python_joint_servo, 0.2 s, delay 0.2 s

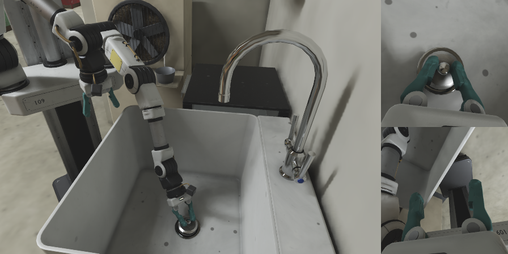R joints -24 18 7 107 -3 55 33, 401 22 414, 0 0 -100, 0 -100 0, 72. L joints 4 102 12 49 4 -16 -19, 645 154 38, 71 -4 -70, -5 -100 0, 19. Torso joints 614. Camera 1043 -139 784, -65 49 -58, 60 80 1
right.servo_j([-0.425, 0.321, 0.126, 1.862, -0.050, 0.961, 0.574])
right.gripper.move(0.072)
left.servo_j([0.077, 1.779, 0.212, 0.846, 0.074, -0.273, -0.337])
left.gripper.move(0.019)
torso.move(0.614)

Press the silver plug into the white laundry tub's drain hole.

right.servo_j([-0.424, 0.325, 0.125, 1.857, -0.050, 0.962, 0.572])
left.servo_j([0.066, 1.857, 0.216, 0.732, 0.066, -0.237, -0.335])
left.gripper.move(0.000)
